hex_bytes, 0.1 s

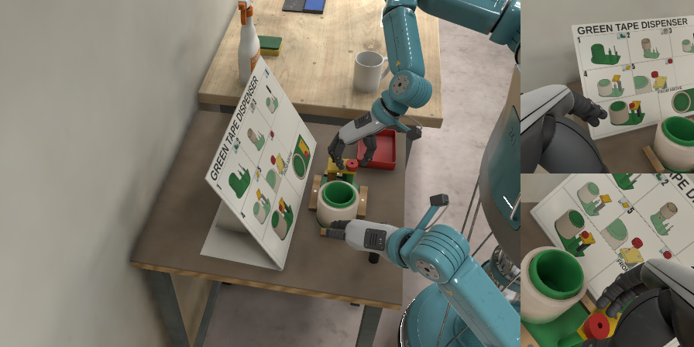R 191 880 872, 0 100 -1, -100 0 0, 37, tips 15 20 124, 24 73 126, 7 73 125. L 176 812 614, 12 78 61, 98 0 -20, 96, tips 15 12 123, 21 -106 124, 4 -106 125. Base. Camera 989, -2 72 69, 100 3 0

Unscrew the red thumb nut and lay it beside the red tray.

7FE8078097F4801AA89B8800800800800800800800800800800800800800800800000800800800800800800800800800800800800
